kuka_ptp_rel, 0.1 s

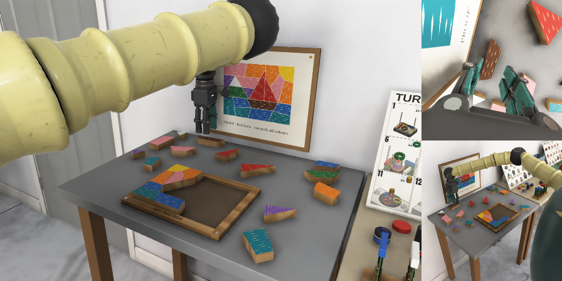R joints 101 19 64 68 -73 -72 -47, 930 -59 74, 3 0 -100, -100 -3 -3, 46. Torso joints 652. Base. Camera 0 -597 455, 81 45 -38, 48 -87 -1

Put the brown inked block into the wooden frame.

PTP_REL {A1 -0.26, A2 -0.12, A3 -0.10, A4 -0.47, A5 0.03, A6 0.14, A7 -0.33}
